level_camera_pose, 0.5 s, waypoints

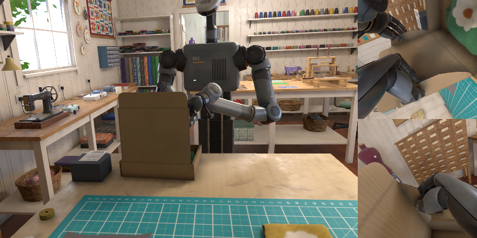R -203 263 1017, -26 47 -84, -96 1 29, 1, tips 18 52 120, 26 69 125, 6 69 124, -15 73 121. L 11 262 972, -7 34 -94, 100 0 -7, 0, tips 17 -30 123, 23 -45 123, 6 -45 124, -13 -47 120. Base. Camera 470, -1 24 97, 100 4 0
R449566504474547416404501529001t500500500i500500500m500500500r500500500 L503566493493534406600500493000t500500500i500500500m500500500r500500500 B500500500

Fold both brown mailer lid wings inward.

R451566502473547416405501530000t500503499i499492498m500499499r500499500 L501566494489534407599500489000t503486496i500505498m500501499
